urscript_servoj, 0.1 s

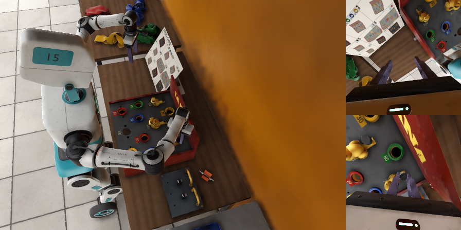R joints 98 29 -105 82 -82 79 1, 530 -155 144, 0 0 -100, 77 -63 0, 25. L joints 107 69 -80 104 -77 114 8, 400 371 328, 0 0 -100, -50 -87 0, 80. Torso joints 357. Base. Camera 228 -768 1400, 21 52 -83, 95 -30 6
servoj([1.7069, 0.5003, -1.8407, 1.4257, -1.4231, 1.3872, 0.0097]) # right
rq_move(206) # right
servoj([1.8721, 1.2022, -1.3987, 1.8110, -1.3452, 1.9837, 0.1405]) # left
rq_move(96) # left
set_torso([0.357])
set_base([0.000, 0.000, 0.0000])

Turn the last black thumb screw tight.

servoj([1.7360, 0.4958, -1.8838, 1.4308, -1.3952, 1.3591, 0.4787]) # right
rq_move(255) # right
servoj([1.8717, 1.2031, -1.3989, 1.8124, -1.3454, 1.9827, 0.1405]) # left
set_base([0.000, 0.000, -0.0004])
